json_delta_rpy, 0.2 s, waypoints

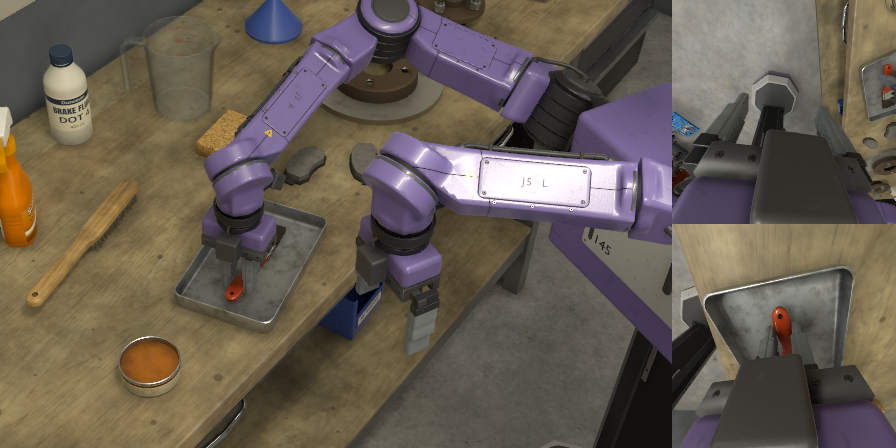R 553 -338 24, 0 0 -100, 62 -78 0, 22. L 519 -12 260, 0 0 -100, 0 -100 0, 94. Camera 1047 672 1225, -39 -60 -69, -86 50 5

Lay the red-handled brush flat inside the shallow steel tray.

{"right": {"position": {"x": 0.1, "y": -0.2, "z": -6.2}, "rotation": {"roll": 0.1, "pitch": 0.0, "yaw": -0.3}, "grip": 0.00}, "left": {"position": {"x": -0.4, "y": 0.4, "z": 0.3}}}
